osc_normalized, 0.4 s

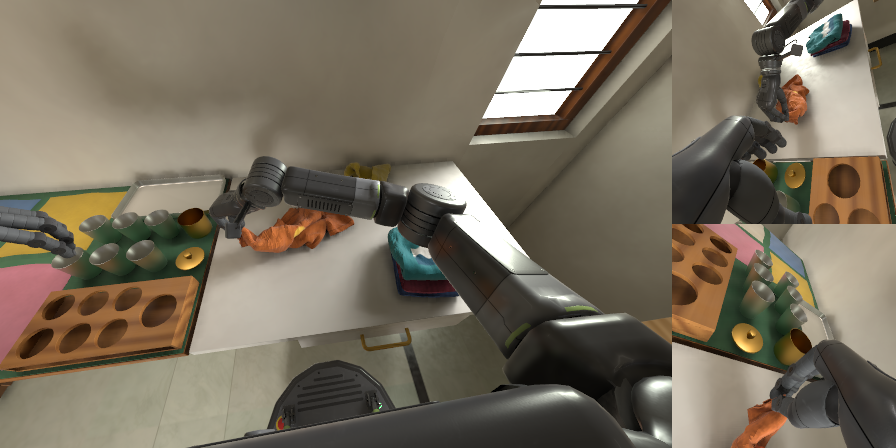R 469 190 934, 10 9 -99, 38 92 12, 0, tips 15 43 124, 22 51 126, 8 54 127, -13 47 121, -28 49 110. L 306 410 1092, 4 -8 -100, -51 86 -9, 80, tips 15 1 124, 21 -94 125, 4 -95 125, -13 -94 122, -28 -96 107. Base. Head -8 48. Camera 88 -7 1382, 63 -10 -77, -14 -99 1

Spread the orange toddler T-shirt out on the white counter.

[-0.093, 0.160, -0.282, -0.047, 0.099, 0.063, 1.00, 0.000, 0.000, 0.000, 0.000, 0.000, 0.000, 0.000, 0.000, 0.000, 0.000, 0.000, 0.000, 0.000, 0.000, 0.000, 0.005, 0.016, 0.001, 0.000, 0.000, 0.000, -0.66, 0.000, 0.000, 0.000, 0.000, 0.000, 0.000, 0.000, 0.000, 0.000, 0.000, 0.000, 0.000, 0.000, 0.000, 0.000, 0.000, 0.000, 0.000, 0.000, 0.000]
